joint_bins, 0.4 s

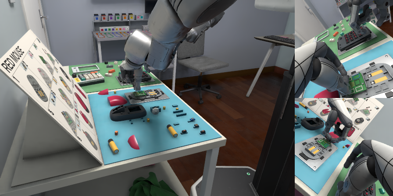R joints 10 53 -55 125 7 -46 47, 476 -174 58, 11 12 -99, 85 50 16, 21, tips 15 25 122, 17 77 124, 7 47 81, -11 43 72. L joints 63 36 -101 98 27 -21 54, 553 -40 38, -4 -13 -99, -47 88 -9, 0, tips 18 -42 123, 19 -57 124, 7 -47 75, -11 -45 66. Torso joints 847. Base. Camera 494 720 363, 1 -90 -44, -100 -1 0

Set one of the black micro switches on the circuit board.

128 128 128 128 128 128 128 50 128 128 128 128 128 128 128 128 128 128 128 128 126 126 127 124 130 131 127 0 128 128 128 128 128 128 128 128 128 128 128 128 128 128 128 128
